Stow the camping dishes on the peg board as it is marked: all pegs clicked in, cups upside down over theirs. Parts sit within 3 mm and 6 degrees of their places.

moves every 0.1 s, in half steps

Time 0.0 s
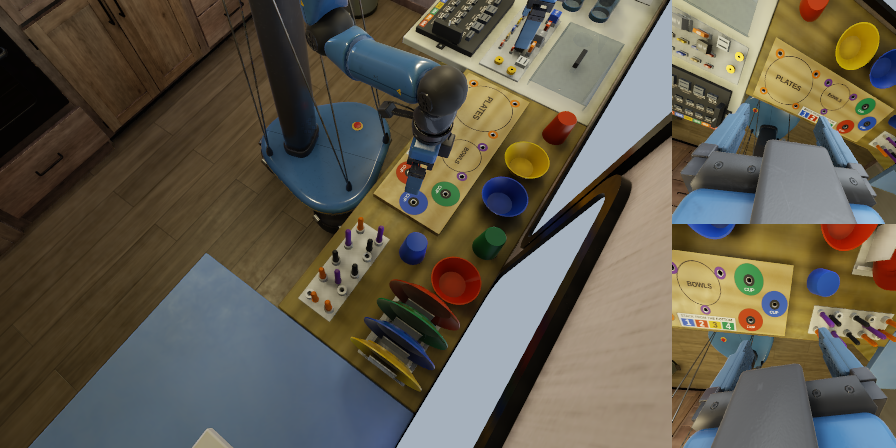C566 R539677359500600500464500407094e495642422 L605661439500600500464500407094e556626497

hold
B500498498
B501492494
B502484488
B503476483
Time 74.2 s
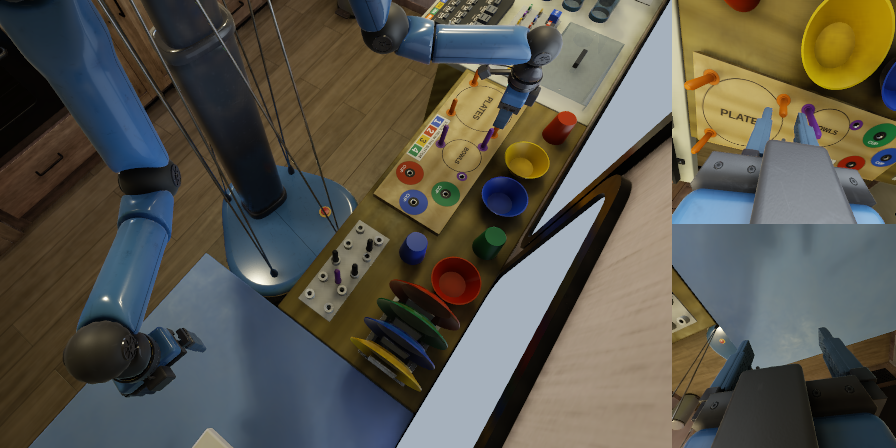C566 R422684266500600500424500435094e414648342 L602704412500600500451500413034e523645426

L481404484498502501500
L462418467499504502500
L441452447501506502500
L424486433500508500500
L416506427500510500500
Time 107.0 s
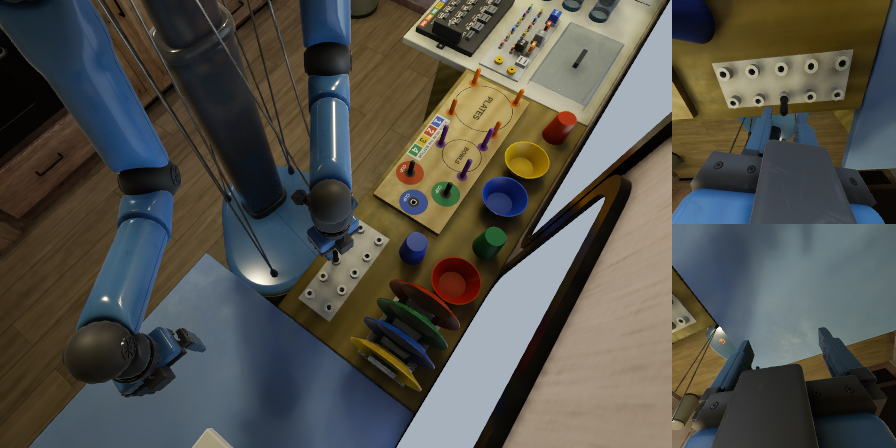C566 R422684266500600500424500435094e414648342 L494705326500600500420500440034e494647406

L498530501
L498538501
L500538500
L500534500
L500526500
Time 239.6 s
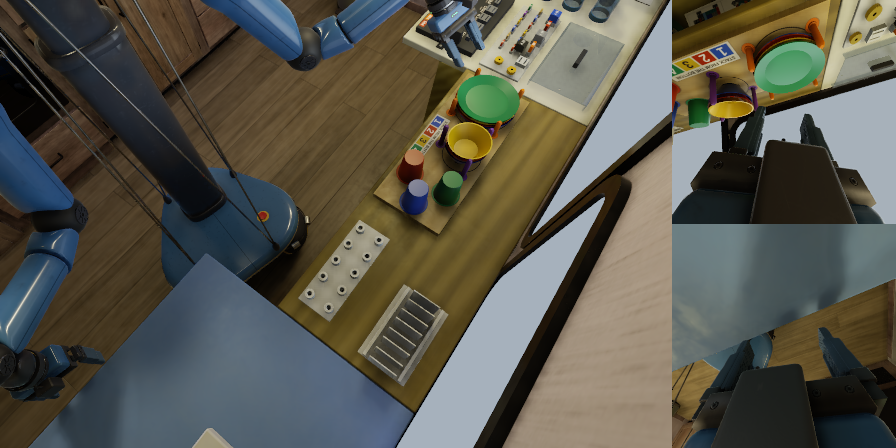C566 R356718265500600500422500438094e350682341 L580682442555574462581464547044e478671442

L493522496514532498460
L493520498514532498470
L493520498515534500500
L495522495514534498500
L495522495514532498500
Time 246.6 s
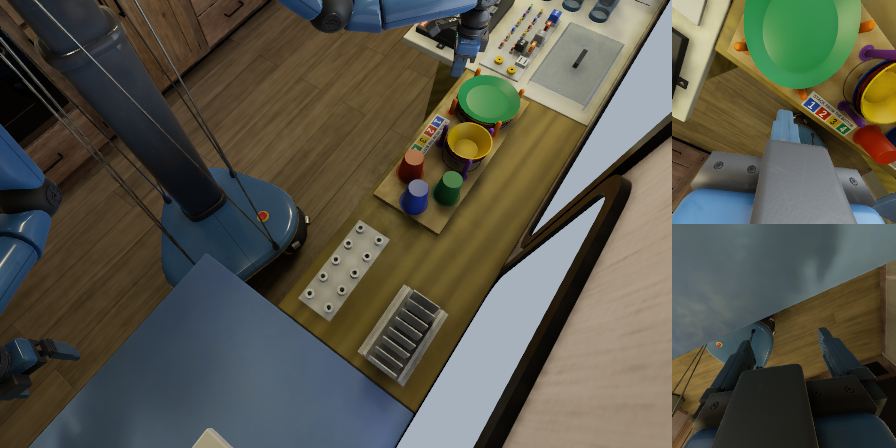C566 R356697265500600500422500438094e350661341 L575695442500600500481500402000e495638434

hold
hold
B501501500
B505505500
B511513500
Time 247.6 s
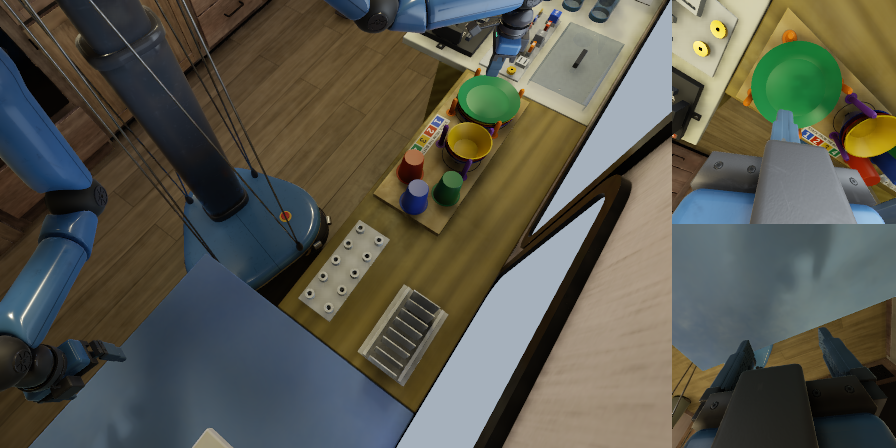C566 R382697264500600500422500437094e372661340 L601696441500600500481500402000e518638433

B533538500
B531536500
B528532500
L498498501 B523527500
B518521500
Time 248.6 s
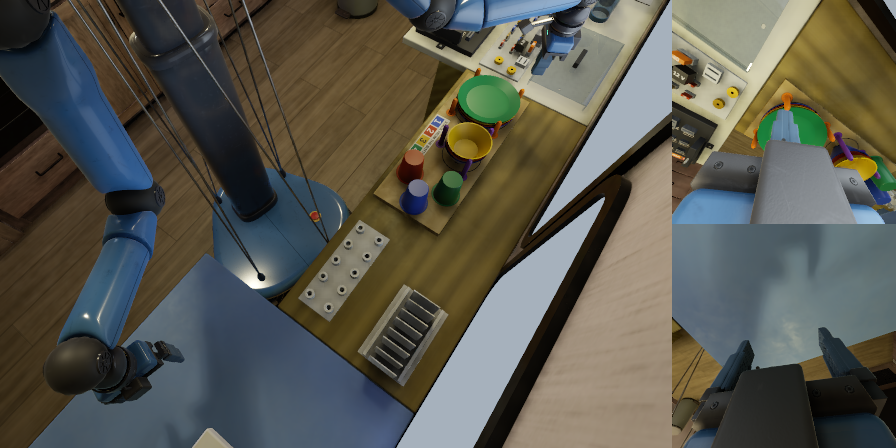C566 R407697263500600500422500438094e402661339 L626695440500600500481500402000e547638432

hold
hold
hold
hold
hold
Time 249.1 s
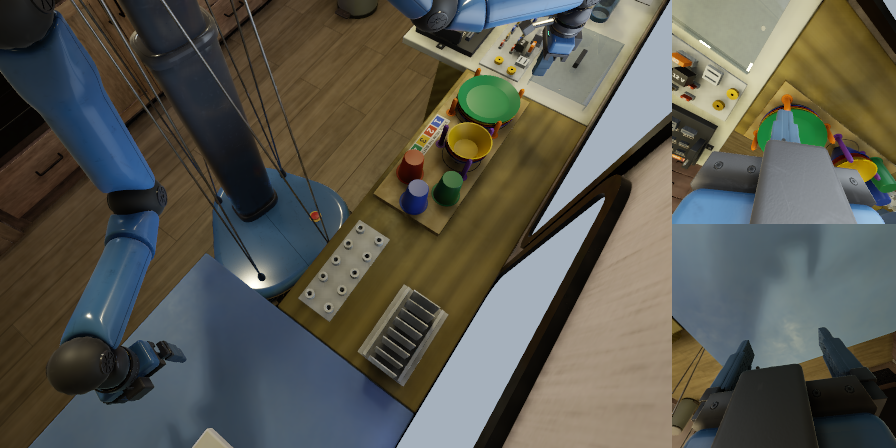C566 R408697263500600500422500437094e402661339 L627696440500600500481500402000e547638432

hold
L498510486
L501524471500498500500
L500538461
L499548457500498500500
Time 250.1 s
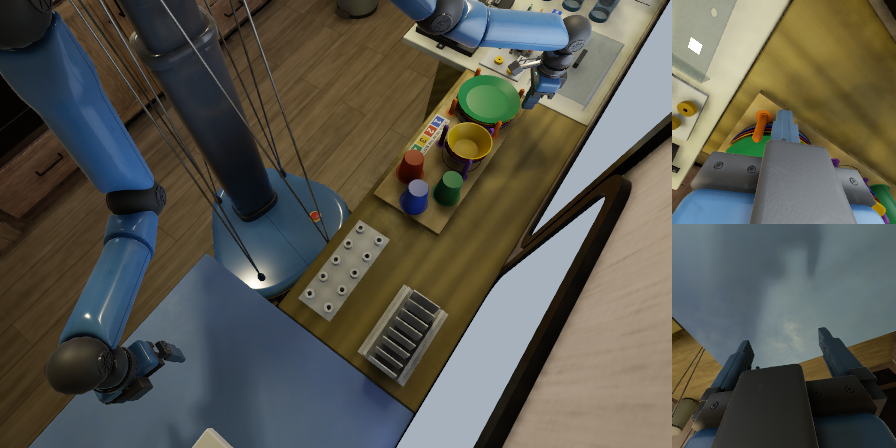C566 R408697263500600500422500437094e402661339 L626716430500600500483500402000e549636428

L500530500
L500514500
hold
hold
hold
hold
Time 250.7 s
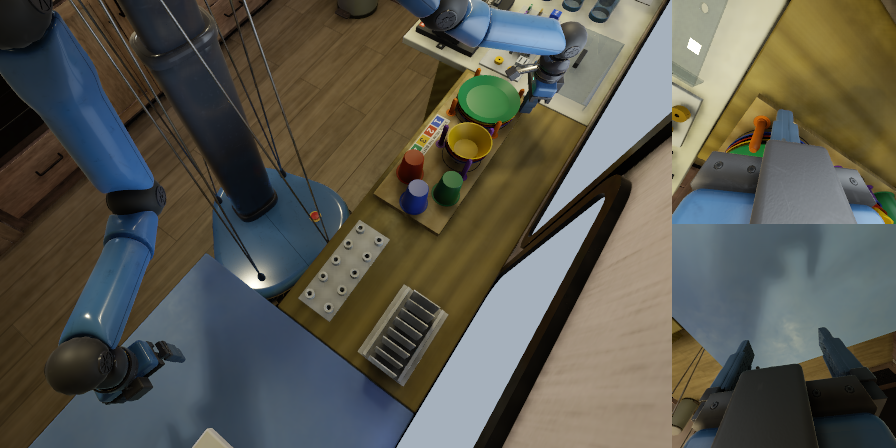C566 R408697263500600500422500438094e402661339 L626720430500600500483500402000e551634428

L494502502
L488502503
L490500503
L494498502
L494500502
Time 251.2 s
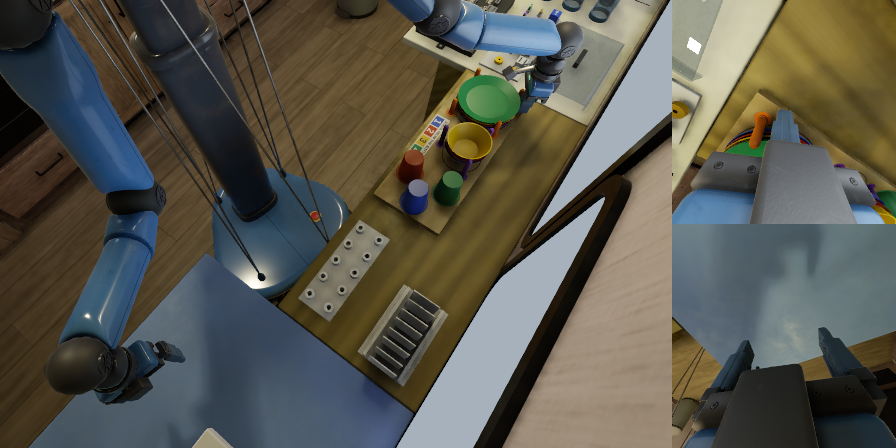C566 R408697263500600500422500438094e402661339 L624720431500600500483500402000e548637428

L494500502
hold
hold
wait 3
L510494491
L519484478
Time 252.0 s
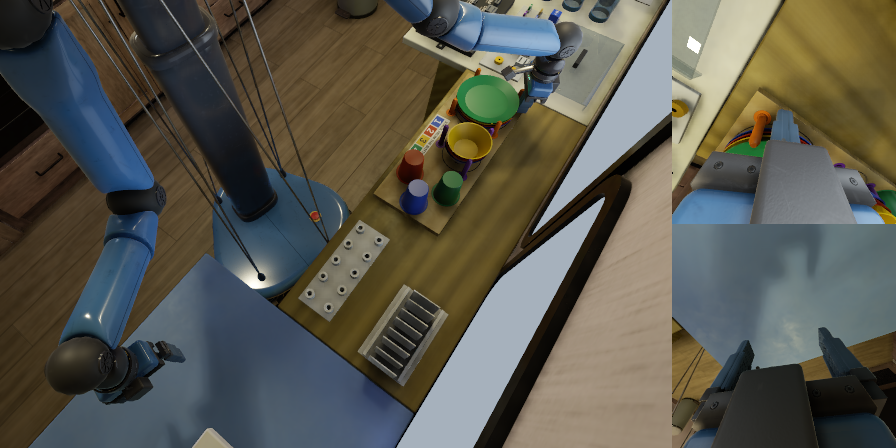C566 R408697263500600500422500437094e402661339 L625720430500600500483500401000e548637428

L522466457500502500500
L513456439500506500500
L491458426500516500500
L466472418498526501500
L452482413498532501500
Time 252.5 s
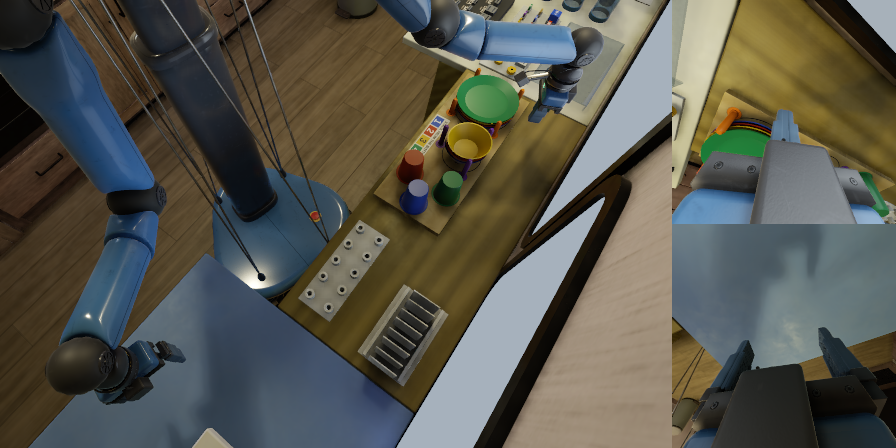C566 R408697263500600500422500438094e402661339 L624710413500600500471500404000e546639420

L446486415500534500500
L445488417500534500500
L445490419500534500500
L444492430500528500500
L442494447499520502500
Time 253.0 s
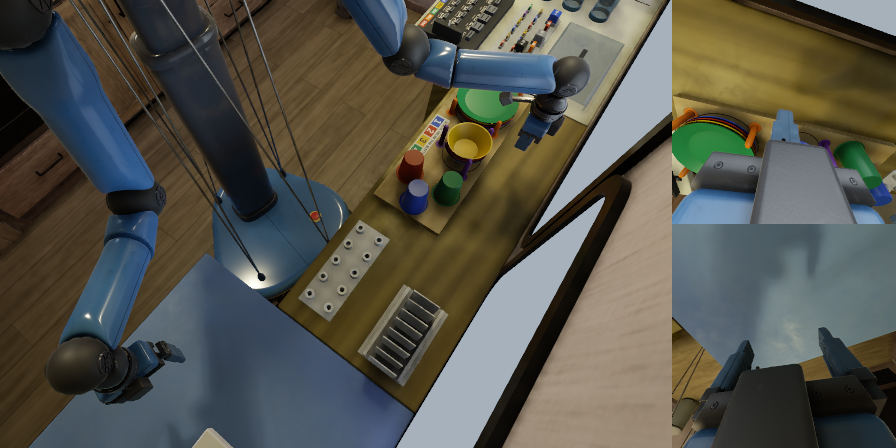C566 R408697263500600500422500438094e402661339 L609707390501600500443501418000e532648412

L445496465499512502500
L449498480
L454500490
L463500493500500500500
L478500495
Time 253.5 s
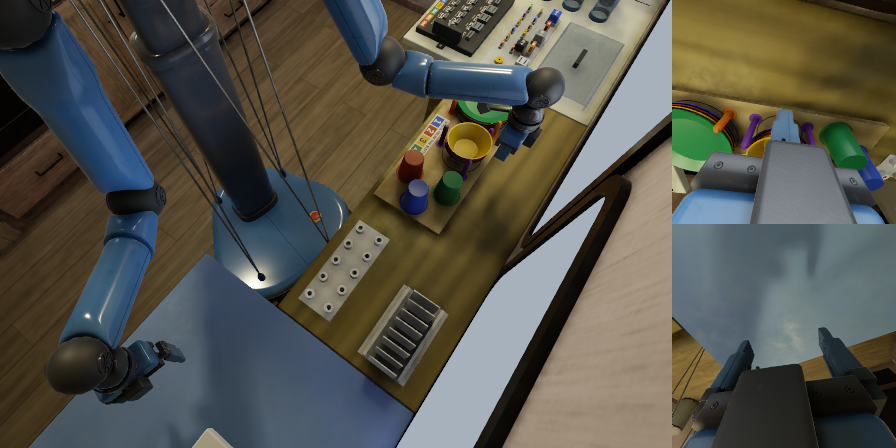C566 R408697263500600500422500437094e402661339 L596707385500600500439500421000e521654412

hold
hold
hold
hold
hold
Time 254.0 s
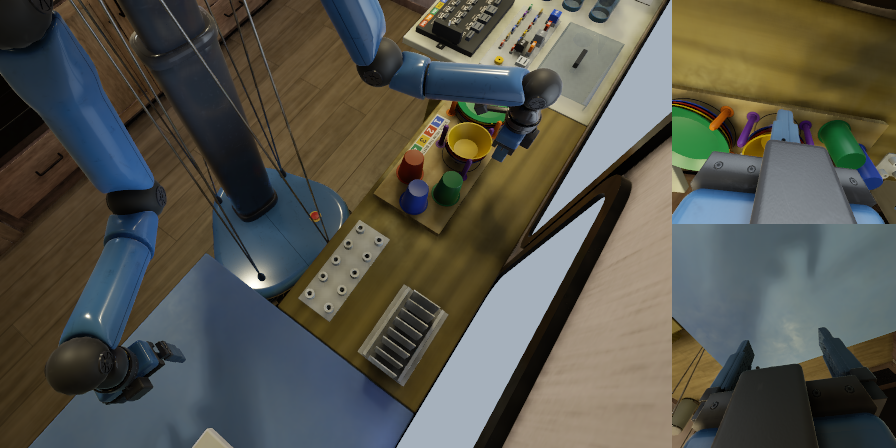C566 R408697263500600500422500437094e402661339 L595707384500600500439500421000e520655412

L495498503
L491498506
L491498506
L493498506
L495500505
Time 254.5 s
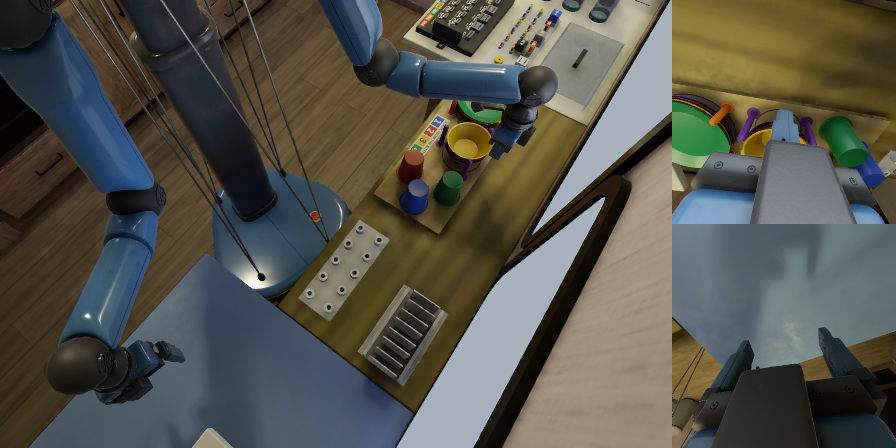C566 R408697263500600500422500437094e402661339 L593706386500600500439500421000e519655413

L497502503
L498500501
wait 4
L499500502
hold
L497500503
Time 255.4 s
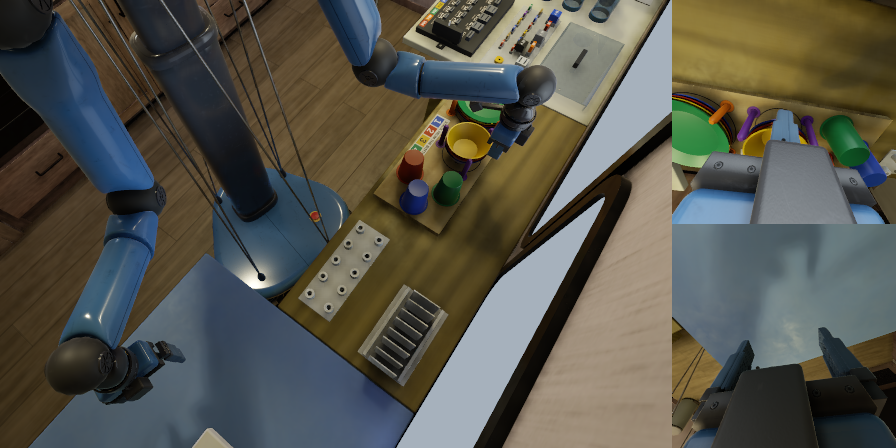C566 R408697263500600500422500437094e402661339 L593707386500600500439500421000e518656414

hold
hold
hold
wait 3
L505496495
L512492491
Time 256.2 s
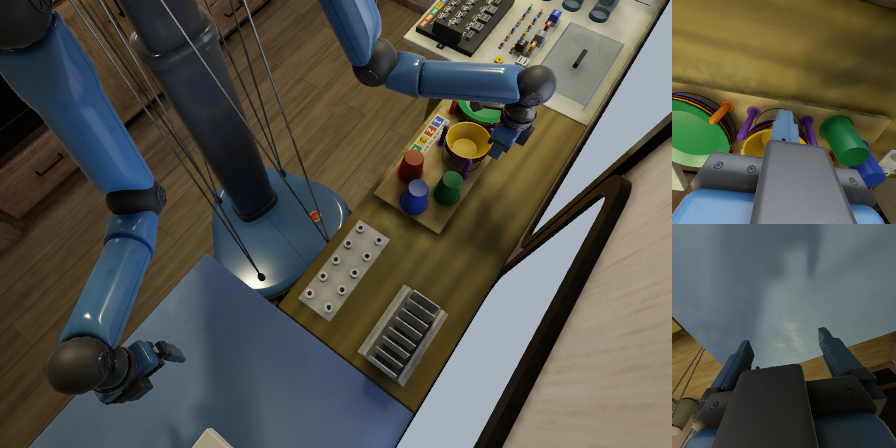C566 R408697263500600500422500438094e402661339 L593706386500600500439500421000e518656414

L511484493
L501480498
L500484500
hold
hold
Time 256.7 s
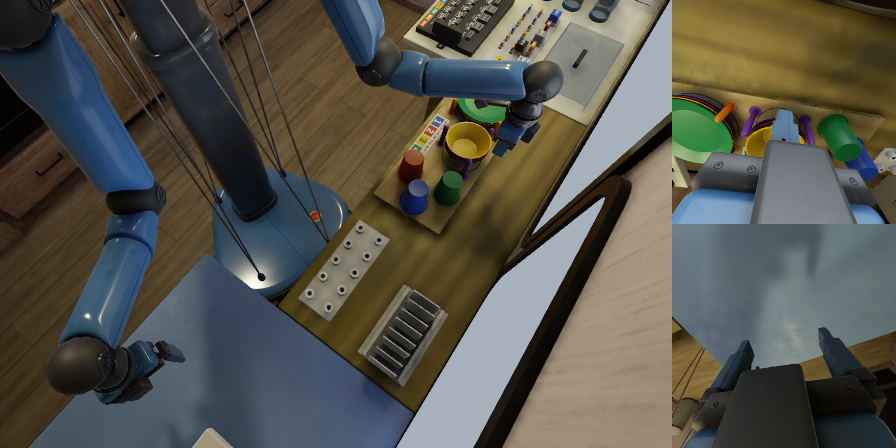C566 R408697263500600500422500437094e402661339 L594703385500600500439500421000e520655413

hold
L500478500500500500540
L497452505500500500540
L491440527497496497540
L484440556496492491540
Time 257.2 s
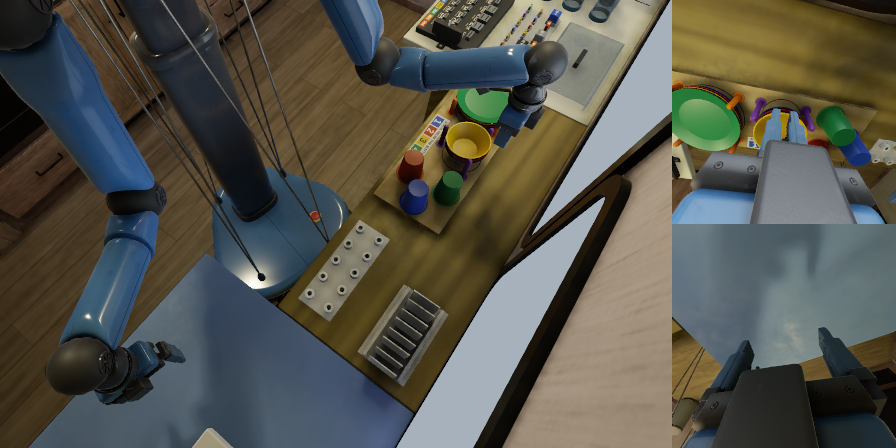C566 R408697263500600500422500437094e402661339 L593692389503600499440500420019e519655414

L478460582493490487540
L474480598490488486540
L470490605492486486540
L469492603492486486539
L471490603492486486500
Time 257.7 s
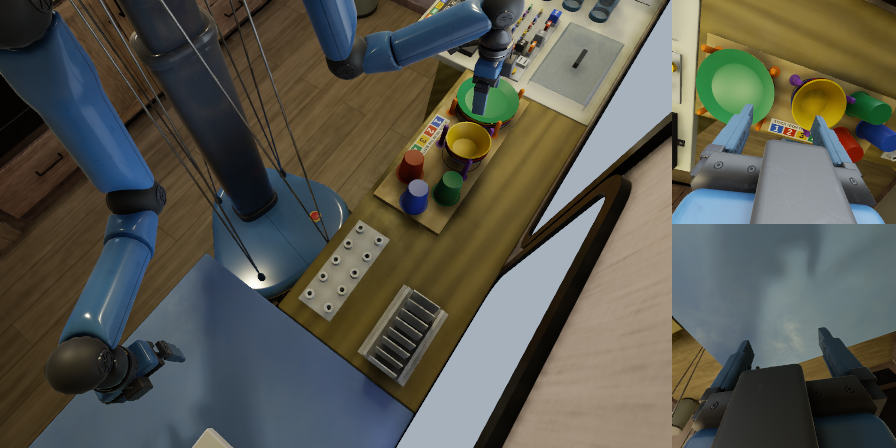C566 R408697263500600500422500437094e402661339 L586687416517598491451501413091e504661424

L473490602492486486500
L473490600492488486500
L473492594492488486500
L481494575495490489500
L487494551498494492500
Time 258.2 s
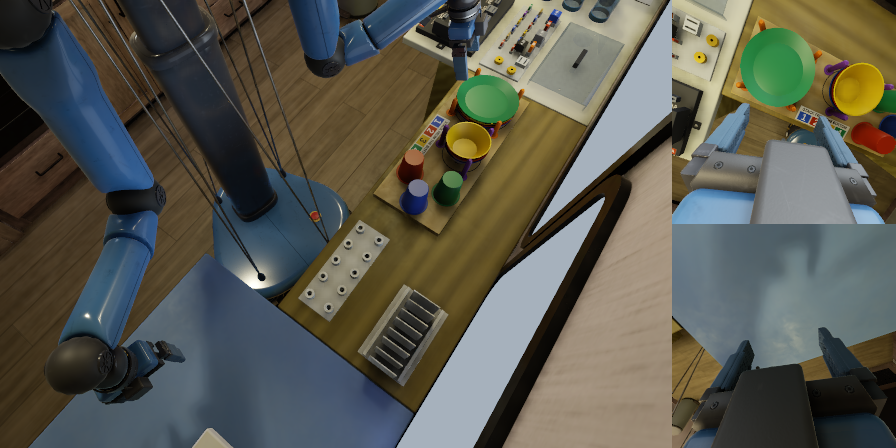C566 R408697263500600500422500438094e402661339 L579685441530594487460500408094e492663428

L495496526499496496500
L498500507
hold
L500500500
hold
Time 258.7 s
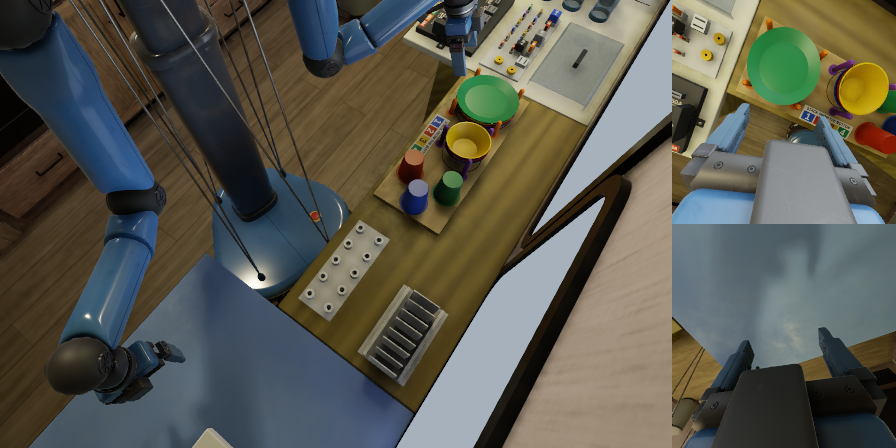C566 R408697263500600500422500438094e402661339 L579684442532594487461500408094e491663428

hold
hold
hold
hold
hold
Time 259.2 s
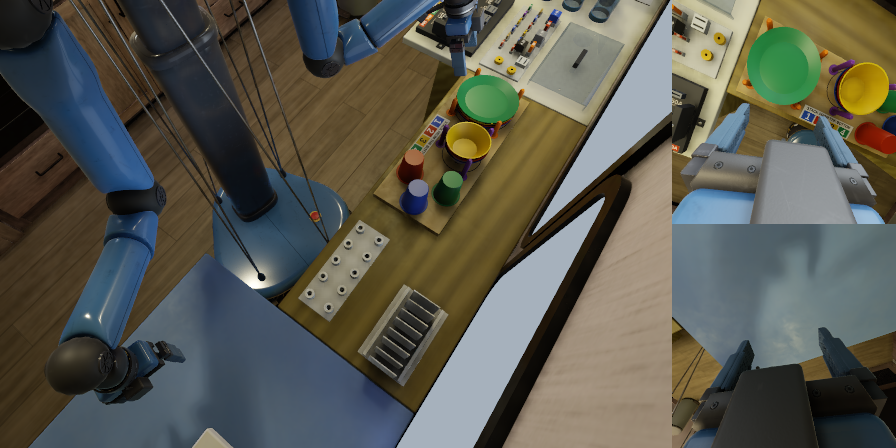C566 R408697263500600500422500437094e402661339 L579684442532594487461500408094e491663428

done
